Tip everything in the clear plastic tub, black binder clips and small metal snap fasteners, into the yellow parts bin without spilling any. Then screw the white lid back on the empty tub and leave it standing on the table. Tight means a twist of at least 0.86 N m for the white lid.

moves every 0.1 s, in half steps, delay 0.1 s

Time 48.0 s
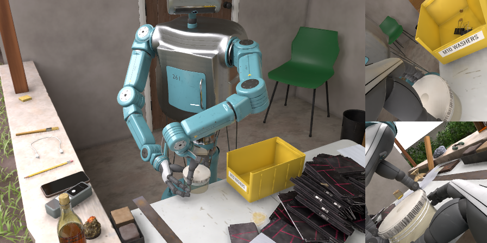C527 R504694508593517469469500405096t515488623i521606624m504606625e442658605 L509686506499600500442500419088t515504625i521402625m504401625e552615513

L500502500500460500500t503454497i499532500m500514500
L502500500500440500500t503454496i499534500m500515500
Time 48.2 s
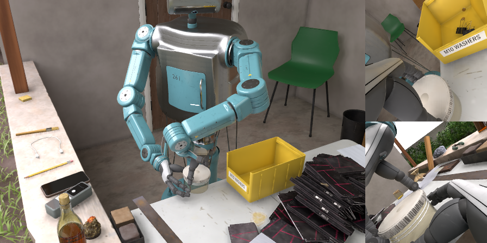C527 R504694508593517469469500405096t515488623i521606624m504606625e442657605 L509686507499600500447500415087t515503625i521402625m504401625e553615513

L502500502500426500500e546502498
L500500502500420500500
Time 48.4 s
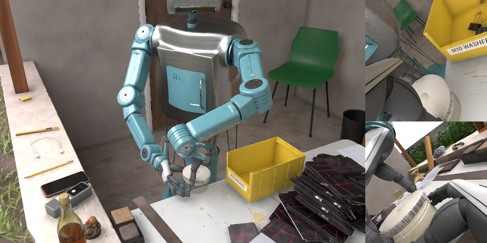C527 R504694508593517469469500405096t515488623i521606624m504606625e442657605 L509686507499600500466499406086t515502625i521401625m504401625e556615513

R504500498 L498500500500424500500
R516502495 L500500500502438502500
